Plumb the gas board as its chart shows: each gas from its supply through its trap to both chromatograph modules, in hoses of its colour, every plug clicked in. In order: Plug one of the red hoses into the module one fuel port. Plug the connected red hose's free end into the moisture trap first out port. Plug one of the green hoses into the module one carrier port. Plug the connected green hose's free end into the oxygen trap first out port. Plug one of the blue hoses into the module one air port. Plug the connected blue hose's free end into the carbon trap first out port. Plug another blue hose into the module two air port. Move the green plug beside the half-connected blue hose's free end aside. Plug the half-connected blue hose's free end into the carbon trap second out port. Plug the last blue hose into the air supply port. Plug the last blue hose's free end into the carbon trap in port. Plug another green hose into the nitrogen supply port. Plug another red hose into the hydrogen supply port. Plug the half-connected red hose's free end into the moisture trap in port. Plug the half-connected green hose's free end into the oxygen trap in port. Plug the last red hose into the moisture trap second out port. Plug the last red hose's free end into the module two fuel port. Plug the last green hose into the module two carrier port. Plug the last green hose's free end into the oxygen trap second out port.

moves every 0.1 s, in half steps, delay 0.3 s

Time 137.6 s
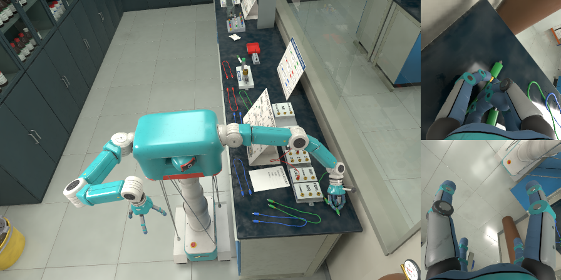C548 R411762382499600501600501505126t500427623i572500623m500572623r428500623e345734395 L640843427501571430501429429000t500484597i509500623m500516572r492500624e585758478

L499466502
L499474502
hold
hold
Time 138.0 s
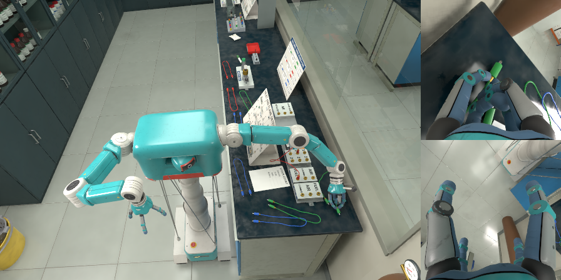C548 R411762382499600501600501505126t500427623i572500623m500572623r428500623e345734395 L640838427502571429501429429000t500484597i509500623m500516572r492500623e585753479

hold
hold
L500478500
L501462503502500505500
L500462504508500512500
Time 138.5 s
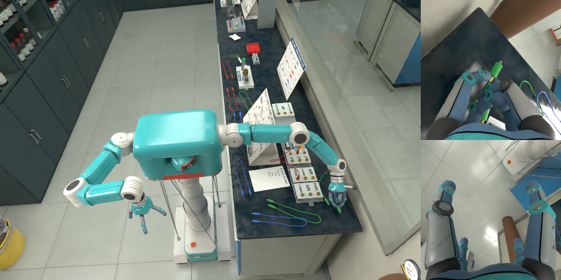C548 R411762382499600501600501505126t500427623i572500623m500572623r428500623e345734395 L640836427501571430501429429000t500484597i509500623m500516572r492500623e585752479

L494474510515498521500
L488478529525496532500
L481474546534496538500
L473466560541498537500
